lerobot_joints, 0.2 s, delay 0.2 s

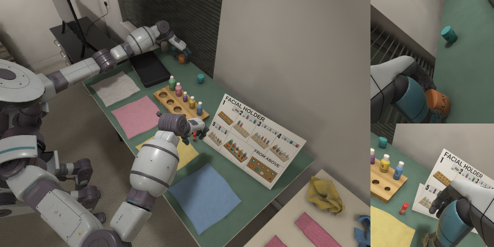R joints 135 65 -86 109 -103 69 -144, 772 -299 185, 0 0 -100, 98 20 0, 48, tips 21 24 153, 30 92 154, 6 92 155. L joints 111 29 -30 32 66 -72 -65, 1050 453 55, 19 10 -98, -66 75 -5, 45, tips 21 -24 153, 30 -89 155, 6 -91 154. Torso joints 279. Base. Camera 506 -806 1054, 25 55 -80, 91 -42 -1
{"right_j1.pos": 134.9, "right_j2.pos": 64.6, "right_j3.pos": -85.7, "right_j4.pos": 109.3, "right_j5.pos": -103.3, "right_j6.pos": 69.3, "right_j7.pos": -144.1, "right_grip.pos": 41, "right_thumb_x.pos": 21.1, "right_thumb_y.pos": 23.7, "right_thumb_z.pos": 153.3, "right_index_x.pos": 29.8, "right_index_y.pos": 92.1, "right_index_z.pos": 154.1, "right_middle_x.pos": 5.7, "right_middle_y.pos": 92.5, "right_middle_z.pos": 154.6, "left_j1.pos": 111.2, "left_j2.pos": 28.9, "left_j3.pos": -29.9, "left_j4.pos": 31.5, "left_j5.pos": 66.5, "left_j6.pos": -72.3, "left_j7.pos": -64.7, "left_grip.pos": 38, "left_thumb_x.pos": 21.5, "left_thumb_y.pos": -24.0, "left_thumb_z.pos": 153.2, "left_index_x.pos": 30.4, "left_index_y.pos": -88.8, "left_index_z.pos": 154.9, "left_middle_x.pos": 5.5, "left_middle_y.pos": -90.9, "left_middle_z.pos": 154.5, "t1.pos": 279.3, "forward.pos": 0.0, "left.pos": 0.0, "turn_left.pos": 0.0}

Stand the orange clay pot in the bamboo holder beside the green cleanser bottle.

{"right_j1.pos": 134.8, "right_j2.pos": 64.5, "right_j3.pos": -85.8, "right_j4.pos": 109.3, "right_j5.pos": -103.3, "right_j6.pos": 69.3, "right_j7.pos": -144.0, "right_grip.pos": 40, "right_thumb_x.pos": 21.0, "right_thumb_y.pos": 23.8, "right_thumb_z.pos": 153.3, "right_index_x.pos": 29.8, "right_index_y.pos": 91.9, "right_index_z.pos": 154.1, "right_middle_x.pos": 5.8, "right_middle_y.pos": 92.2, "right_middle_z.pos": 154.5, "left_j1.pos": 111.4, "left_j2.pos": 32.0, "left_j3.pos": -31.8, "left_j4.pos": 40.8, "left_j5.pos": 67.6, "left_j6.pos": -76.4, "left_j7.pos": -57.6, "left_grip.pos": 26, "left_thumb_x.pos": 22.3, "left_thumb_y.pos": -40.7, "left_thumb_z.pos": 150.3, "left_index_x.pos": 29.9, "left_index_y.pos": -78.2, "left_index_z.pos": 152.8, "left_middle_x.pos": 5.7, "left_middle_y.pos": -86.3, "left_middle_z.pos": 153.3, "t1.pos": 280.0, "forward.pos": 0.0, "left.pos": 0.0, "turn_left.pos": 0.0}
